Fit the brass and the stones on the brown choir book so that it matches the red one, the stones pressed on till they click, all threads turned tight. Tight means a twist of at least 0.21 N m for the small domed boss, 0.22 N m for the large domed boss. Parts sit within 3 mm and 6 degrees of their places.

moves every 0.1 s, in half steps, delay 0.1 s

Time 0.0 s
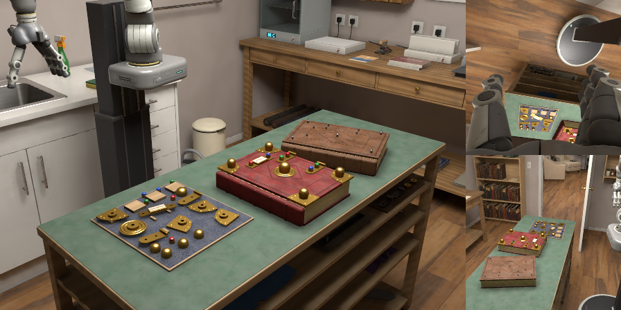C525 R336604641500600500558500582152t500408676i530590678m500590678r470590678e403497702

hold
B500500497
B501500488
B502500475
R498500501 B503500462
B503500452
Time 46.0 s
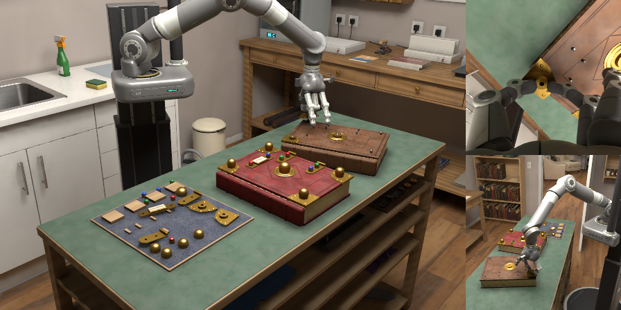C525 R578660702501600500525500403017t500476659i530614665m500517660r470613665e498541671

hold
hold
R499506498503504503500
R499512496506506504500
R499514496505504502500
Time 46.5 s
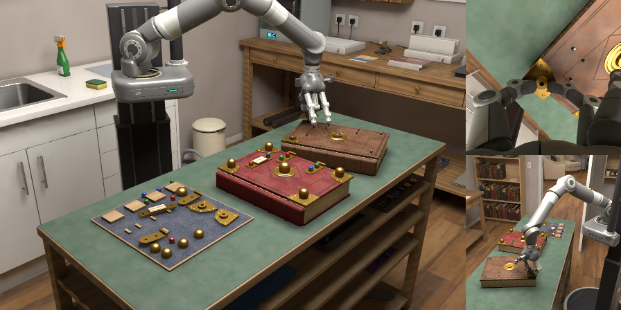C525 R578661702500600501523501403017t500476659i530622659m500517660r470620660e498542671

R499512498
R497514499
R497516499
R500516500
R500512500
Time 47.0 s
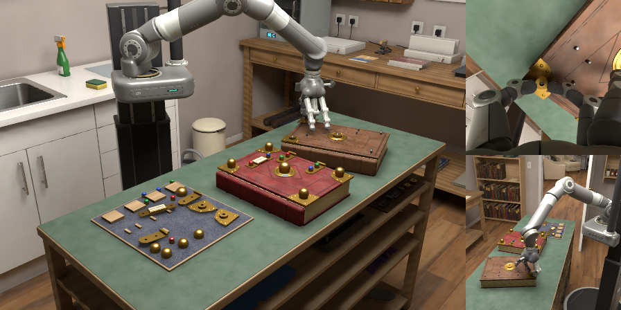C525 R577665702499600503522503402017t500476659i530622659m500517660r470620660e499544670

R500506500
R499504498
hold
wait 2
Rt500507497i500502498m500490496r500502499
Rt500499500i500501500m500499500r500501500
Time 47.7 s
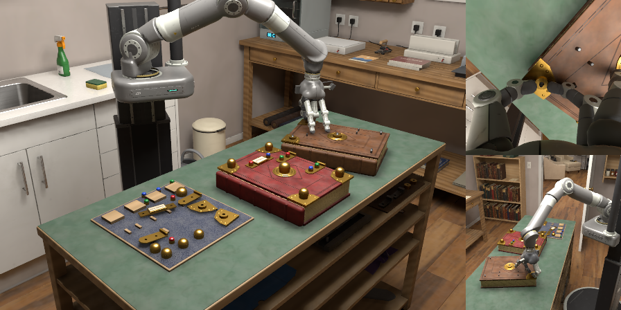C525 R577667701499600503522503402017t500476659i530622659m500517660r470620660e500545670

Rt500498500m500501500r500499500
Rt500497500i500499501m500503500r500498501
Rt500496500m500505500
Rt500494500m500509500r500502499
Rt500497499i500501499r500503498
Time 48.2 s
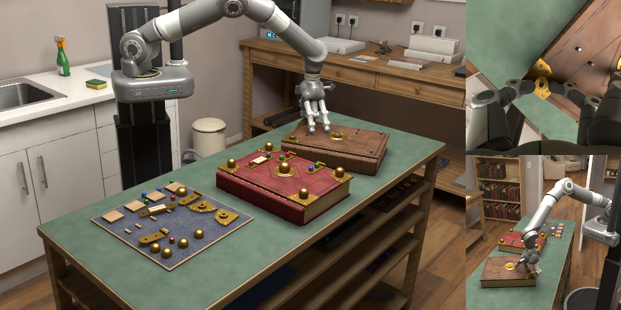C525 R577668701499600503522503402024t500473659i530622659m500520660r470620660e500546670

Rt500499499i500502498r500503498
Rr500502498
Rt500501500
R500494500r500501499
R498482501
R498464501
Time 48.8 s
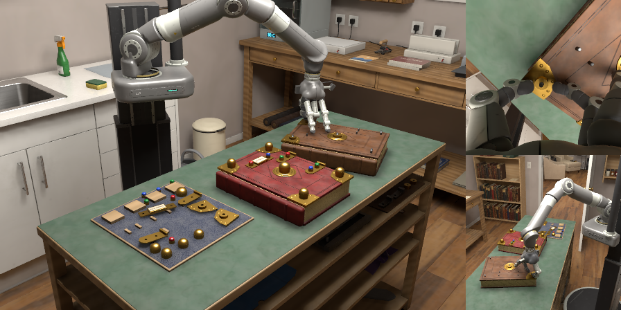C525 R577667701499600503522503402032t500471658i530624657m500526660r470624657e500545670

R500448500
R500442500
R500444500
R498460501
hold
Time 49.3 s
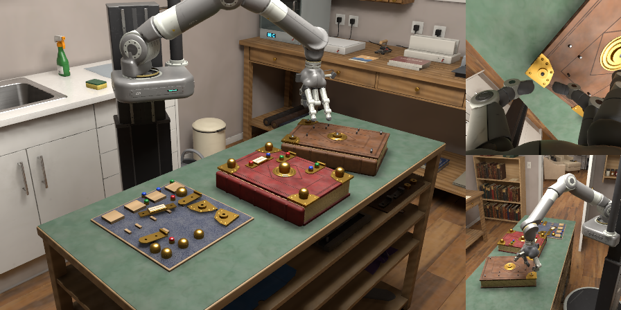C525 R577654702499600503522503402031t500471658i530624657m500526660r470625657e496538670

R500498500
hold
hold
Rt500498502m500502502
Rt500485513m500516512
Rt500464520m500539519
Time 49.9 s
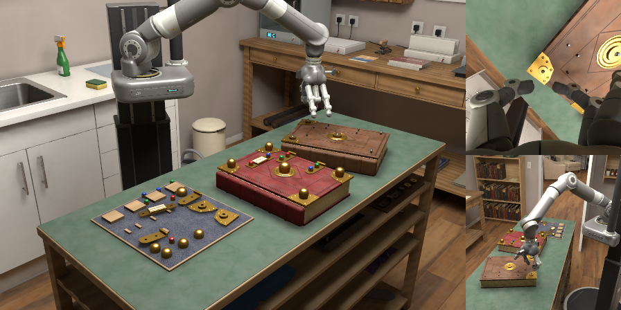C525 R577652702499600503522503402032t500471658i530624657m500527661r470625657e495537670

Rt500450517m500549516
Rt500451506m500542506
Rt500469499m500529499
Rt500483496m500514497
hold
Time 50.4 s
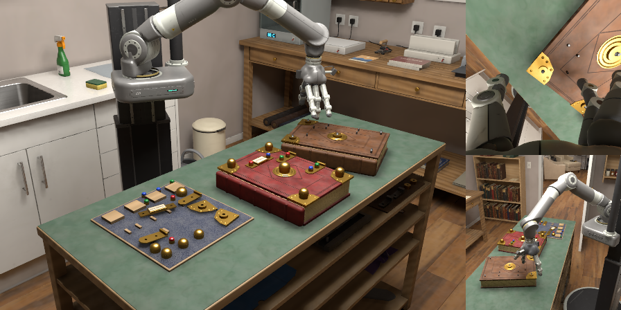C525 R577652702499600503522503402147t500414678i530624657m500584680r470625657e495537670

hold
R490482491t500507500m500493500
R479468478t500511500m500488500e475472479
R459468457500498500500t500511500m500488500e463460467
R442480438498496501500t500509499m500489499e452454462
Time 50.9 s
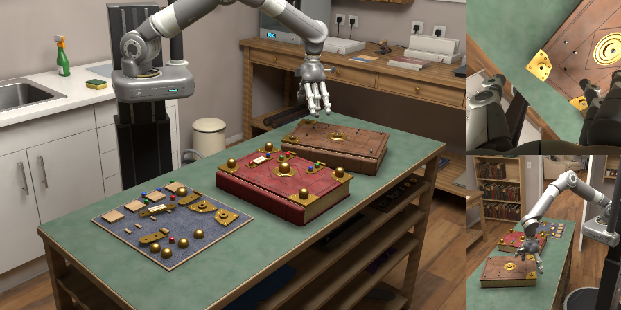C525 R575649700499600503522503402144t500415677i530624657m500583679r470625657e493534668

R433490426497496499500t500507499m500489500e445452460
R428500424t500507499m500488500e443456461
R425506423498498501500t500506500m500488500e446462462
R428508424498496501500t500507500m500488500
R428508424497496499500t500508500m500488500
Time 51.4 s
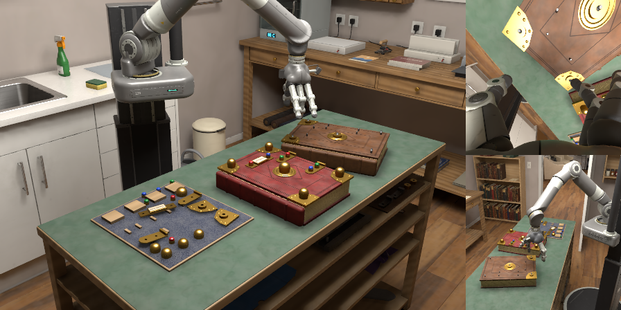C525 R557647680500600501524501403114t500426676i530624657m500564678r470625657e478522658

R427508422497496499500t500509500m500488500
R427508422t500509500m500488500
R428510424498498501500t500509500m500488500
R430510423497496499500t500510500m500488500
R428508424497496499500t500510500m500488500
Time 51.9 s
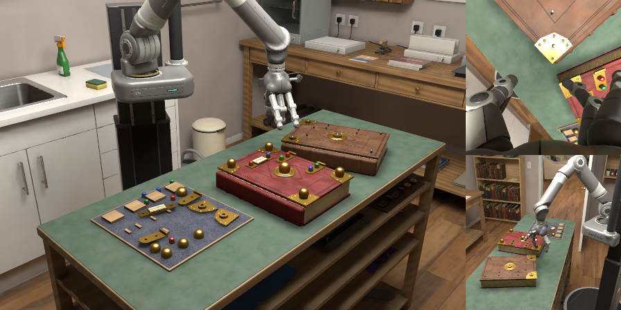C525 R537649659502600499528499404085t500437676i530624657m500546678r470625657e463514651

R428508424498496501500t500510500m500488500e450486478
R428508424498496501500t500509500m500488500e450488478
R427510422497498499500t500511500m500488500e453488481
R427508422497498499500t500512500m500490500e453488483
R428508424497496499500t500512500m500495500e453492483
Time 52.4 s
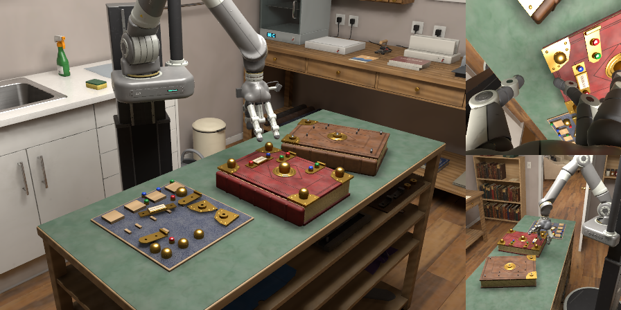C525 R517652638503600498531497405054t500451676i530624657m500528678r470625657e449509645

R430510423497496499500t500512500m500496500e455496482
R428510424497498499500t500513500e455498482
R427508422497498499500t500513500e455498480
R427508422496496499500t500502499m500498499e455500480
R428510424t500504498i500498502m500492497r500497502
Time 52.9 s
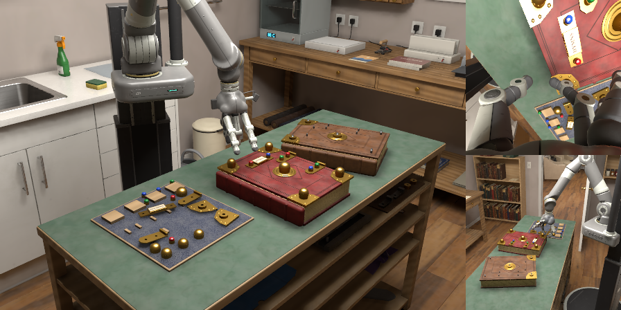C525 R498654616505600496534494406029t500469676i530624657m500522678r470625657e436508640

R428510424497498499500t500504500i500501500m500501500r500499500
R430508423497496499500m500502501r500501499
R428508424497496499500
R428510424497498499500t500502499m500498499r500501500
R427510422497498499500t500508497i500498502m500487495r500496504
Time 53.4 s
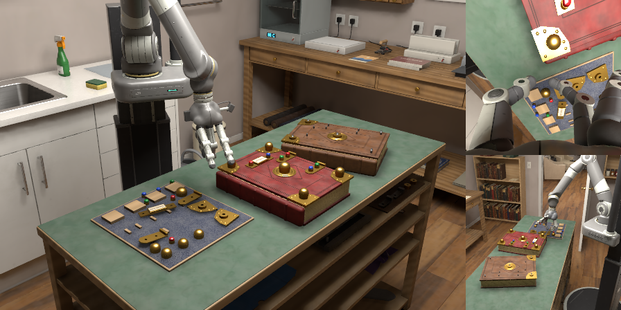C525 R478657595507600494538492408024t500474676i530624658m500521678r470625657e423510634

R427508422497496499500t500502500i500502498m500501500r500500501
R428508424i500502498
R430510423497498499500e446526473
R430514423497496499500i500503497e445530471
R429520426497496499500e449532471
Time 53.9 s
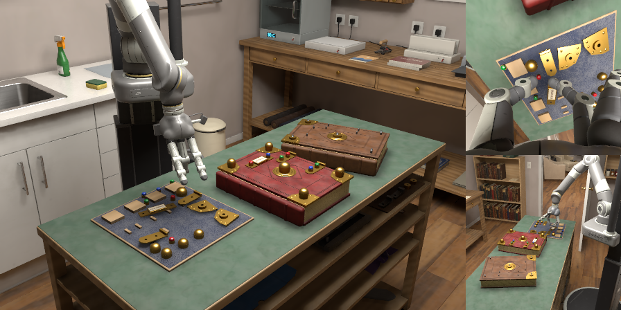C525 R458659574508599493540490409020t500476676i530622659m500520677r470624657e408516626

R436526434497498499500e458534471
R448532444497498499500e466536472
R466536463e482532474
R482534481e493524481
R495518493
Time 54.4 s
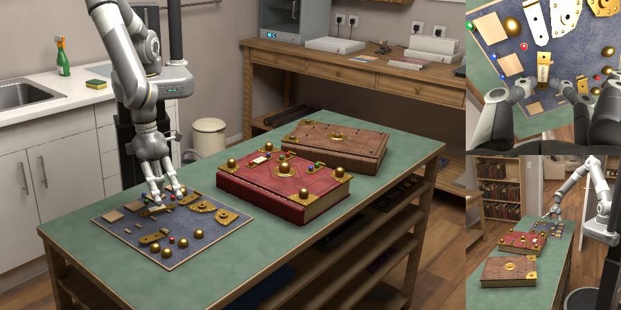C525 R442667558510599492543489410022t500476676i530623659m500521678r470624658e397526618

R500506500
hold
hold
R502512499497500499500
R504524499497502497500
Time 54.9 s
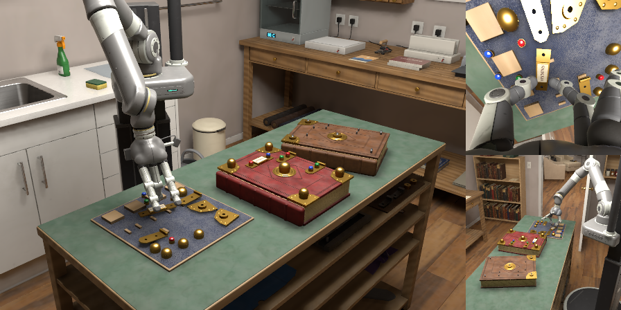C525 R442670557510599491543488410022t500476676i530623659m500521678r470624658e397527617

R504528499
R504526499
R502518499
R502510499
hold
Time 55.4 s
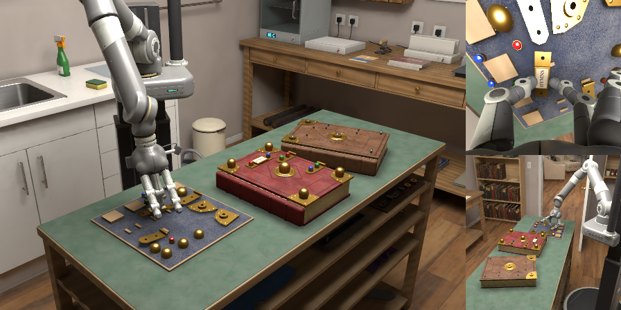C525 R443676556511599490542486410022t500476676i530623659m500521678r470624658e399531614

hold
hold
Rt500504500i500502498m500497500
Rt500505500m500496500
Rt500505500
Rt500505500m500496500
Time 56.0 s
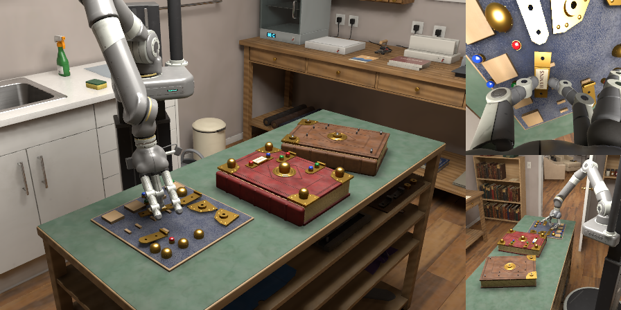C525 R443677556511599490542486410016t500479676i530622660m500519678r470624658e399531613

Rt500505500m500496500
Rt500505500m500496500
Rt500505500m500496500
Rt500503499m500496499
Rt500508496i500499500m500487494r500497502
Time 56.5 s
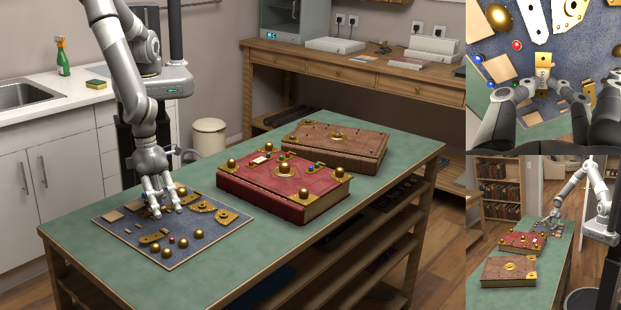C525 R443677556511599490542486410008t500484676i530622660m500516679r470624658e399531613

Rt500513494i500496503m500479490r500493505
R500500500t500515493i500493505m500477489r500491507
R500490500i500494504r500493505
R500478500i500496502r500496503
R501460504500498500500
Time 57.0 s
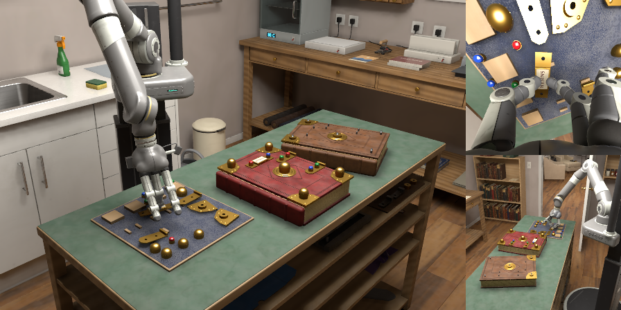C525 R443675556511599490542486410008t500484676i530608670m500516678r470608670e399531614

R507446508i500502499r500501499
R519434517500498500500
R536432530500496500500
R553440547503492501500
R567452561503490501500e526464531
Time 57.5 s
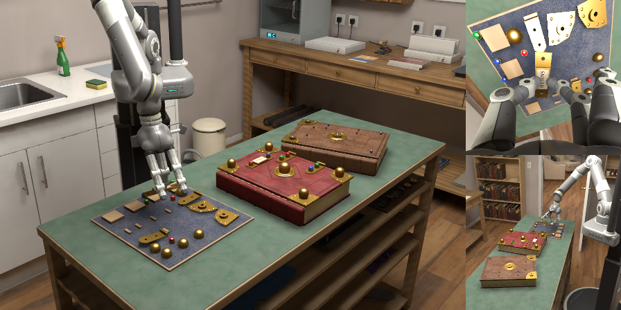C525 R448660561511599490544486411008t500484676i530608671m500516678r470604673e399521622

R576468568503488501500e533472526
R578482570503488501500e541478519
R581488571503488503500e546484515
R581490571501488504500e547486513
R579492572501490502500e547488513
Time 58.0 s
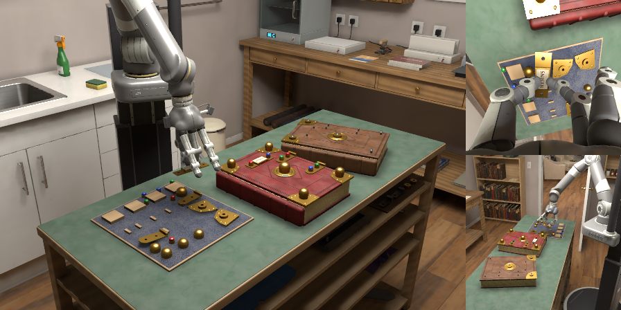C525 R470653580510599493554489417008t500484676i530608670m500516678r470603673e410513629

R579494572503490501500e547490513
R579492572503488501500e546494511
R581492573503488501500
R580492573503488501500
R579494572503488501500
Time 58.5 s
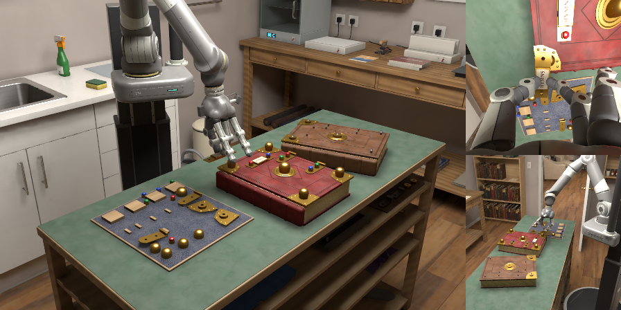C525 R492651600508600495563491423008t500484676i530608670m500516678r470603673e423511633

R581492571501488502500
R579492572501488502500
R579492572503488501500
R579492572503488501500e550514503
R581492571501488502500e553516504
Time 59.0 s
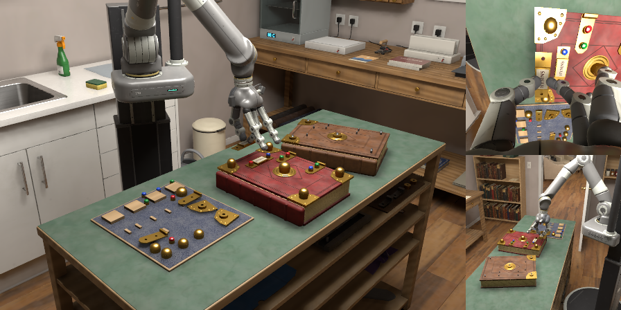C525 R513650620507600497571494430008t500484676i530608670m500516678r470603673e438511635

R581492573501488502500
R580492573500488500500
R579492572500488500500
R579492572501490502500
R581492571503490501500
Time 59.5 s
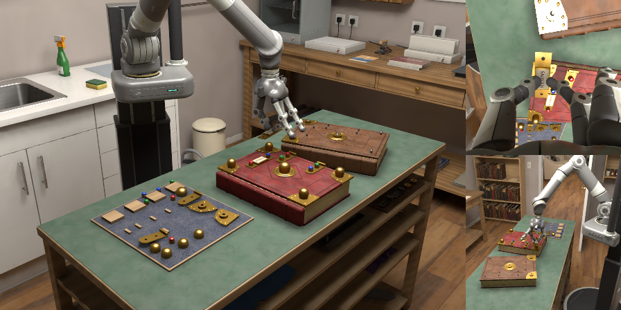C525 R536648640505600498579495439008t500484676i530608670m500516678r470603673e454516638

R579492572503488501500
R579492572500488500500e564534517
R579492572500488500500
R580496573501488502500
R579502572501488502500
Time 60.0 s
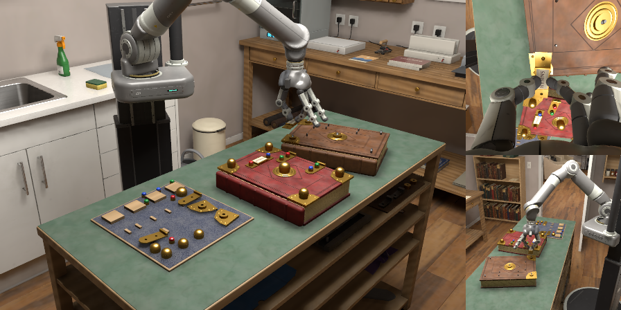C525 R558646659503600500585498448008t500484676i530608670m500516678r470603673e471525643

R576512570500488500500
R566528559500490500500
R553542547500494500500
R531546527499496498500
R512538510499498498500
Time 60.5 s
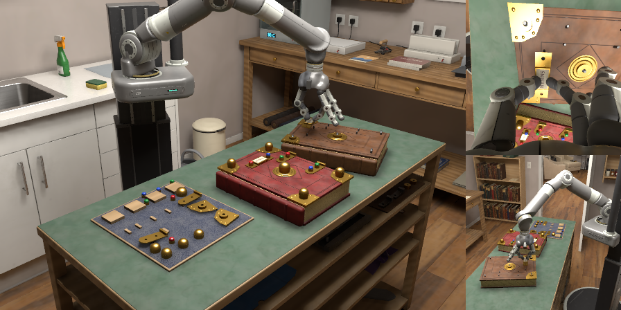C525 R576654676500600500589500455008t500484676i530608670m500516678r470603673e489538652

R501520502
hold
hold
hold
hold
hold
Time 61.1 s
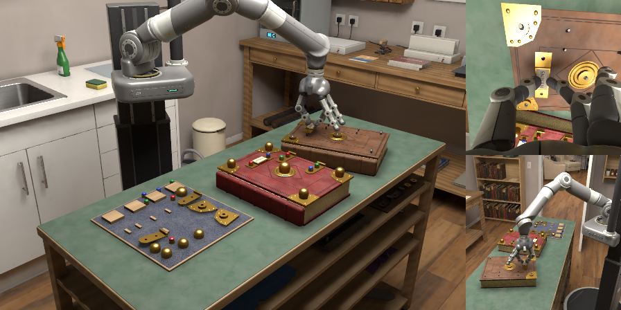C525 R577658676501600500590499456008t500484676i530608670m500516678r470603673e492541653

R499502503499500503500e505510496
R499506503499500504500e508514499
R500510500
R500512500
R498512501
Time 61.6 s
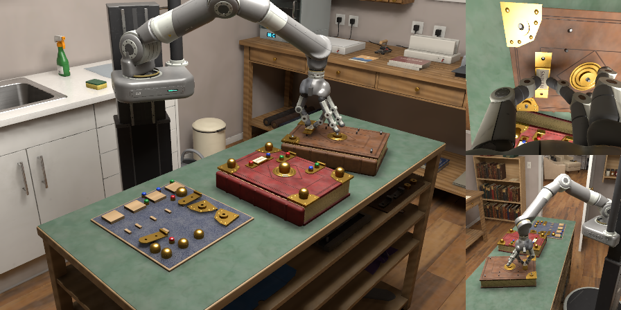C525 R577659677499600500590501456008t500484676i530608670m500516678r470603673e493543653

R498512501
R500510500
R500508500
hold
hold
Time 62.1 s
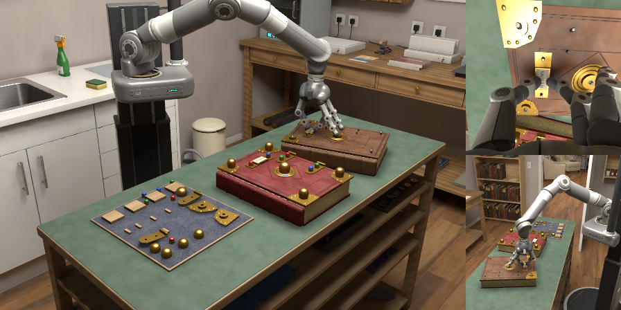C525 R577662677499600500590501456008t500484676i530608670m500516678r470603673e494545653

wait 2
Rt500513494i500502499m500479490r500504498
Rt500505497i500505496m500490495r500508495
R500502500t500496499i500513490m500502499r500515489
Rt500493500i500511491m500506500r500511492
Rt500492500i500510492m500507500
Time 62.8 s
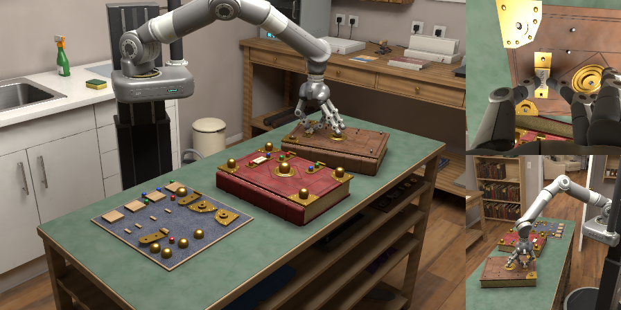C525 R577663677499600500590501456010t500483675i530616665m500516677r470613666e494545653

Rt500492501i500507494m500505501r500508493
Rr500507494
Rt500499500r500506494
R497486499t500501500
R496464495
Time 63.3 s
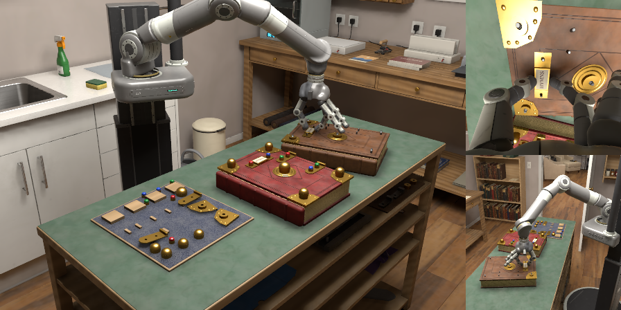C525 R576663677499600500590501456024t500475676i530624657m500522678r470623658e494545653

R484448480500502500500
R463448456498504501500
R444460433499504503500
R433478420499504503500
R431492414499506503500e443466455
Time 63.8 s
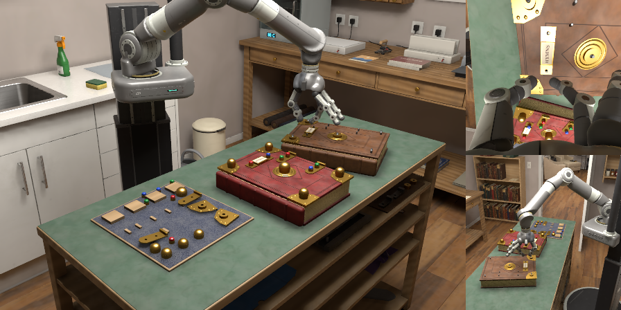C525 R567651666499600499589500453023t500476676i530624657m500522678r470624657e485535649

R429500415499506503500e446474456
R429504415499504503500
R429506415499504503500
R431506414499506503500
R429506415499506503500
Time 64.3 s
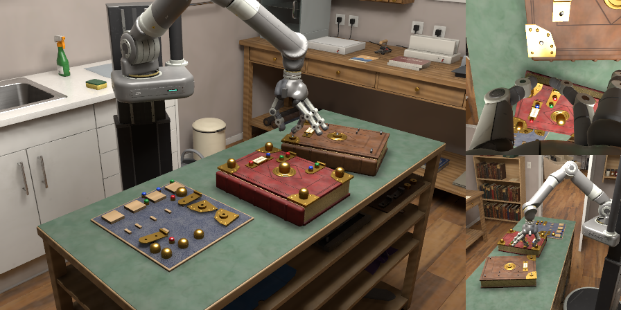C525 R548652642498600498586501449022t500476676i530624657m500522678r470624657e470527638

R429506415497506503500
R429506415496506501500e450488473
R430506417498506501500
R429506415499504503500
R429506415499504503500
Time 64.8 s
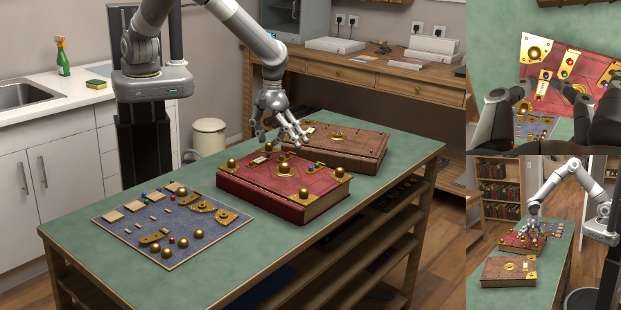C525 R528653619496600496583501445022t500476676i530624657m500522678r470624657e456523631

R431506414499506503500
R429506415499506503500
R429506415496506501500
R432506416496506501500
R432506416499506503500e459508474
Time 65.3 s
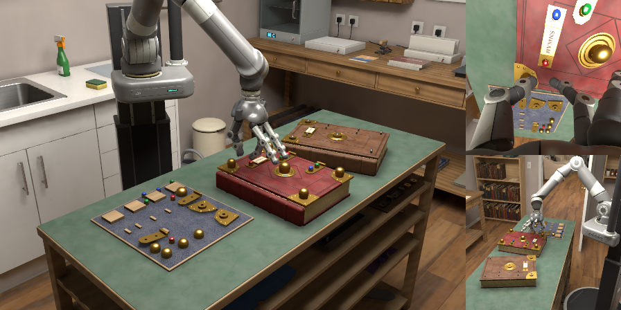C525 R509655595495600494580501441022t500476676i530624657m500522678r470624657e444521626

R429506415499506503500e458510473
R428506413e460510478
R432506416496504501500e465512479
R430506417497506503500
R429506415499506503500
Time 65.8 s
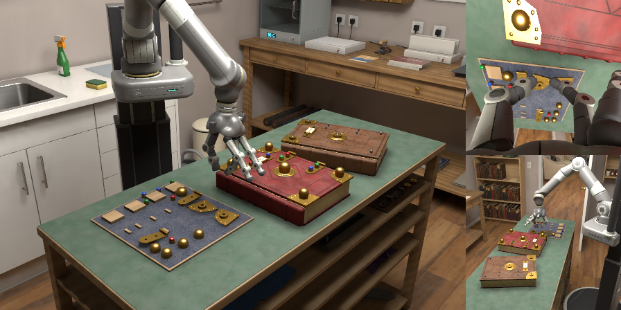C525 R489657572493600493578501437022t500476676i530624657m500522678r470624657e432524619

R431506414498506501500
R429506415496506501500
R432504416496506501500
R432506416499504503500
R428508413499504503500
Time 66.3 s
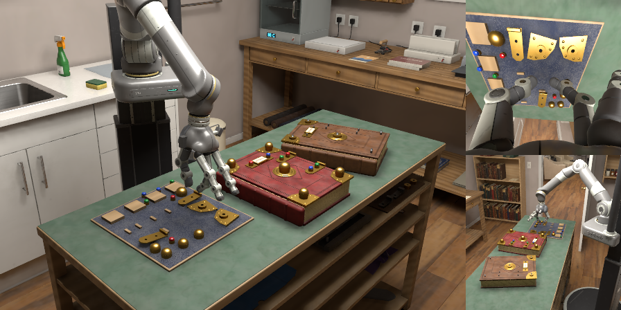C525 R470658549491599493574502433022t500476676i530624657m500522678r470624657e424529613

R429510415496506501500e471538472
R430514417496506501500
R436524423498504501500
R446536432498504501500
R460542448
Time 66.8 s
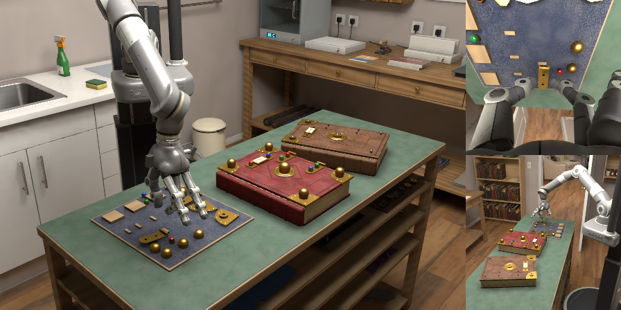C525 R451663526490599493571502429022t500476676i530624657m500522678r470624657e417541605

R477540472496502501500
R490530491
R499514498498500501500
hold
hold
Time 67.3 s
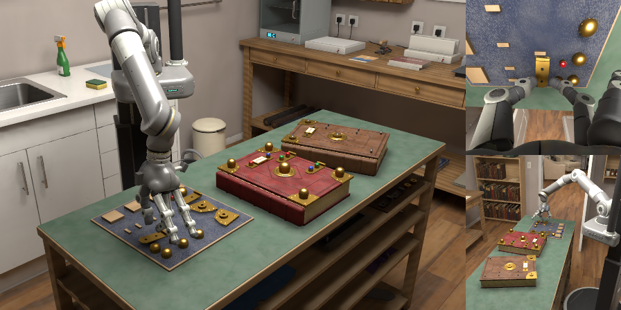C525 R447671520489599492570502428022t500476676i530624657m500522678r470624657e416550601

hold
R498512501t500501500m500499500
R497526499497498499500
R497530497
R497524497
R497518499
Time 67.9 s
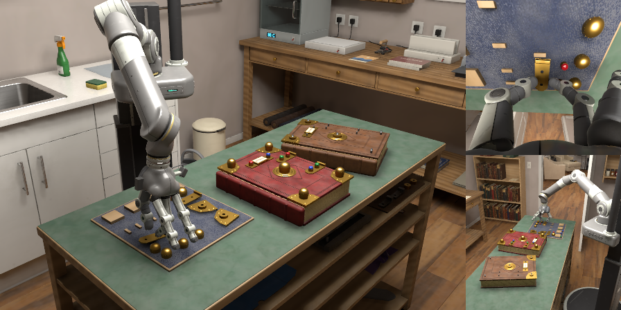C525 R446675520489599490570501429021t500477676i530624657m500521678r470624657e416552600

R500512500
R500504500
hold
hold
Rt500505500m500495500
hold
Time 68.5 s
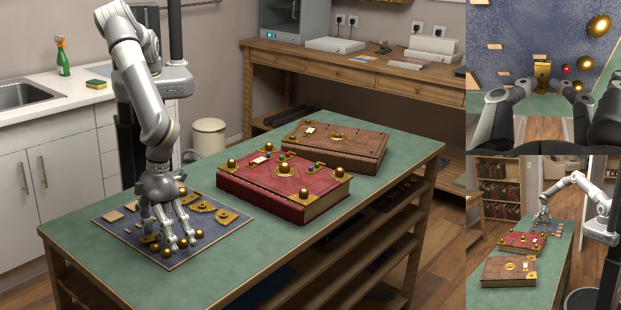C525 R446678520489599490570501429021t500477676i530624657m500521678r470624657e416553599

Rt500505500m500495500
Rt500505500m500494500
Rt500505500m500495500
Rt500505500m500494500
Rt500503498m500494497r500500501
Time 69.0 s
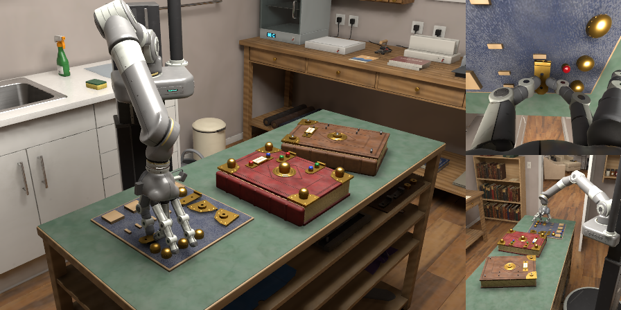C525 R446678520489599490570501429008t500483676i530624657m500515679r470624657e416553599

Rt500509496i500497503m500484493r500497503
Rt500516492i500493506m500475487r500493506
Rt500517492i500492506m500473486r500491508
R500496500i500492506r500492507
R500486500i500492506r500494504
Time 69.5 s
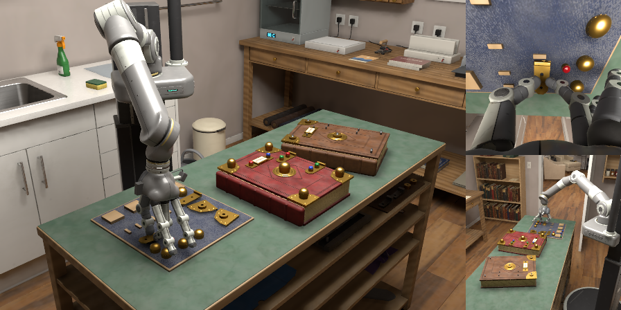C525 R446678520489599490570501429008t500483676i530618662m500514679r470615665e416553599

R503470501i500492505
R505454507i500492505r500494504
R516446520i500492505r500493504e493462517
R532444535502498499500i500492505e497454522
R546450551i500492505r500496502
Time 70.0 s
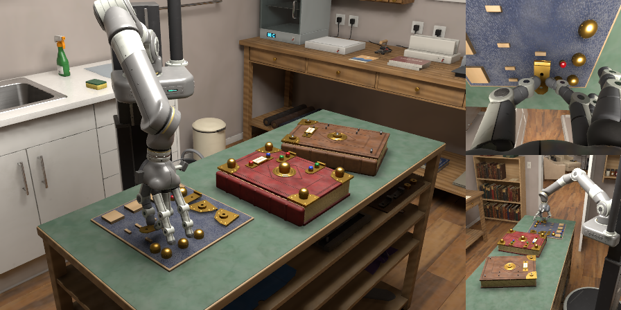C525 R447669522489599490570500429008t500483676i530607670m500514679r470606671e415547602

R560460566502496499500i500493503r500496502
R568472576502496499500i500496502r500496502
R569482579504496499500i500497501r500496502
R569490579503496497500i500497501r500496502
R569492579501496497500
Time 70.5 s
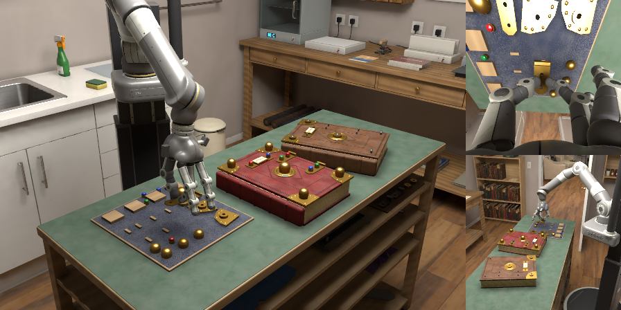C525 R464659540491599491573501432008t500483676i530598675m500514679r470599674e420533610

R569492579502496499500
R569492579504494499500e526482520
R571492579e526484518
R569492579502496499500e530484519
R569490579502496499500
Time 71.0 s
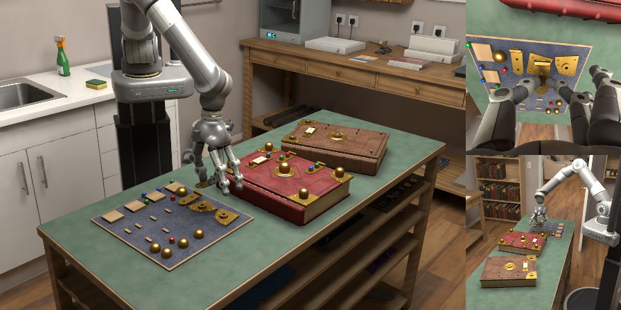C525 R483658562493599492576500435008t500483676i530595676m500514679r470597676e428527616

R569492579504496499500
R571492579503494497500
R569492579
R570492581502496499500
R569492579504494499500
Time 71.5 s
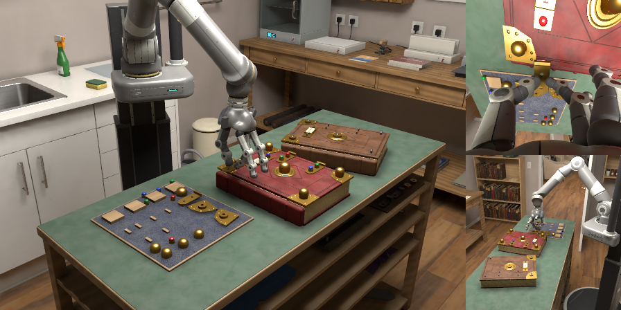C525 R502655584494600493578500438008t500483676i530595676m500514679r470597676e439523622

R569492579
R569492579502496499500e538502516
R569492579501494497500
R568492577501494497500
R569490579504496499500
